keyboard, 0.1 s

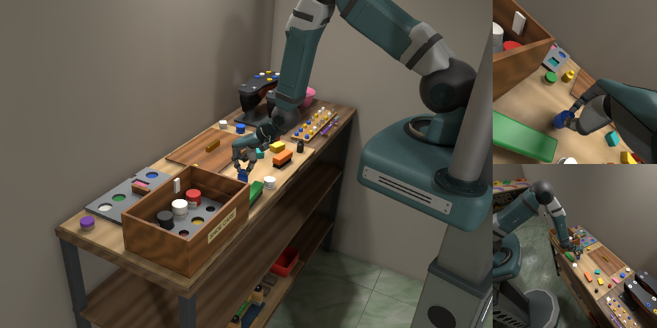R 22 701 1182, -2 100 2, -82 -2 57, 3, tips 15 33 124, 17 59 125, 6 44 70. Base. Camera 774, 2 50 87, 100 -4 0

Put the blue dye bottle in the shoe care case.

> a4 r22 s7 q1 x3 middle 0 0 -1
